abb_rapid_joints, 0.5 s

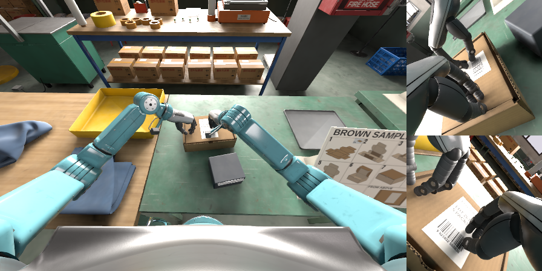R joints 39 15 -46 102 12 -78 35, 519 -47 891, 8 3 -100, 96 28 9, 7, tips 16 39 123, 21 61 125, 4 61 125. L joints 44 23 -40 90 64 -71 -35, 500 69 891, 3 -7 -100, -30 95 -8, 6, tips 15 -36 125, 21 -57 125, 4 -57 125. Torso joints 332. Base. Head 0 54. Camera 131 0 1377, 58 0 -81, 0 -100 0
T_ROB_R: MoveAbsJ [38.7,15.2,-46.5,102.5,11.9,-77.5,34.7], vmax, fine, tool0;
T_ROB_R: g_MoveTo 7.3;
T_ROB_R: Set_thumb [15.6,38.7,122.7];
T_ROB_R: Set_index [21.3,60.8,124.9];
T_ROB_R: Set_middle [4.4,61.2,125.4];
T_ROB_L: MoveAbsJ [44.4,23.0,-40.2,90.1,64.1,-71.3,-34.7], vmax, fine, tool0;
T_ROB_L: g_MoveTo 5.7;
T_ROB_L: Set_thumb [15.1,-36.3,124.7];
T_ROB_L: Set_index [21.0,-57.1,125.2];
T_ROB_L: Set_middle [4.5,-56.8,125.4];
Set_torso [331.7];
Set_base [0.0,0.0,0.0];
Set_head [0.1,54.4];

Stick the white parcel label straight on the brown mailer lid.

T_ROB_R: MoveAbsJ [40.7,14.3,-45.6,106.4,13.2,-84.3,34.7], vmax, fine, tool0;
T_ROB_R: g_MoveTo 19.3;
T_ROB_R: Set_thumb [14.5,28.4,125.3];
T_ROB_R: Set_index [21.3,61.1,124.9];
T_ROB_R: Set_middle [4.4,61.3,125.7];
T_ROB_L: MoveAbsJ [44.1,22.9,-40.3,89.4,64.0,-71.0,-35.1], vmax, fine, tool0;
T_ROB_L: g_MoveTo 8.2;
T_ROB_L: Set_thumb [15.4,-34.5,124.9];
T_ROB_L: Set_index [21.0,-57.2,125.2];
T_ROB_L: Set_middle [3.5,-58.8,125.4];
Set_base [-0.1,0.0,0.0];
Set_head [0.0,54.4];
